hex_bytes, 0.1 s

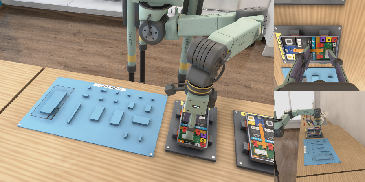R 157 523 443, 0 100 0, -26 0 -97, 55. Camera 1433, 0 66 75, 100 0 0

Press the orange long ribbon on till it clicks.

8007FE8248008008008AD
